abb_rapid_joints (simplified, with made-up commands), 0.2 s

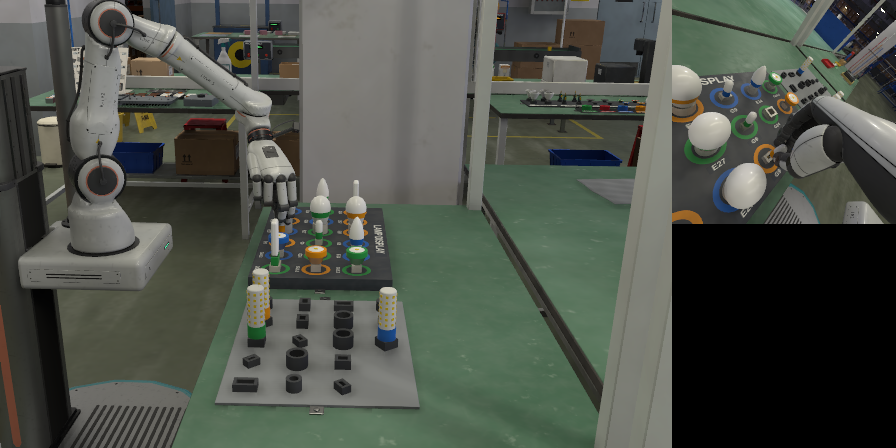R joints -30 3 125 -65 75 98, 489 89 95, 1 -2 -100, 43 -90 2, 7, tips 22 54 176, 34 83 178, 9 81 178, -14 61 80, -31 59 73. Torso joints 418. Base. Camera 678 -1632 662, -3 95 -32, 100 3 1
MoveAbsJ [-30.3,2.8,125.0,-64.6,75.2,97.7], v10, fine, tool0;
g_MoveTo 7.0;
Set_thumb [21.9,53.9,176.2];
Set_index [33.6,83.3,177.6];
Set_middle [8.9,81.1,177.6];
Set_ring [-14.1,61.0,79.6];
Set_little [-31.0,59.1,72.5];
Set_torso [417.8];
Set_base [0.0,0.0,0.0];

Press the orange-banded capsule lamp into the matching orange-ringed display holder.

MoveAbsJ [-30.7,3.3,125.5,-65.0,74.7,99.1], v40, fine, tool0;
g_MoveTo 0.0;
Set_thumb [22.8,68.6,171.4];
Set_index [32.0,75.4,174.9];
Set_middle [8.3,73.9,174.6];
Set_ring [-14.3,61.4,79.2];
Set_little [-30.2,58.5,72.6];
Set_base [0.0,0.1,0.0];
